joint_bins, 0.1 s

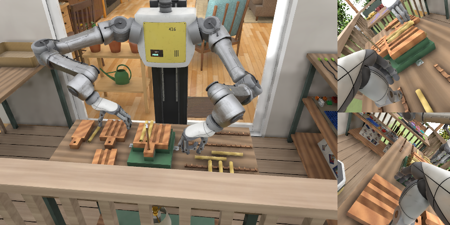R joints 53 71 -58 123 102 -52 -35, 521 -194 868, 0 4 -100, 2 100 4, 104, tips 8 -16 130, 25 118 132, 6 118 132, -11 119 128. L joints 53 34 -24 82 85 -93 -48, 696 160 896, -1 -3 -100, 2 100 -3, 23, tips 15 -31 134, 26 -70 135, 7 -70 135, -10 -44 72. Torso joints 669. Base. Camera 1417 153 1574, -81 -9 -57, -9 100 -3

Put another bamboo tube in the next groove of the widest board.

128 128 128 128 128 128 128 255 128 128 128 128 128 128 128 128 128 128 128 128 133 127 127 109 128 128 113 57 128 128 128 128 128 128 128 128 128 128 128 128 128 128 128 128
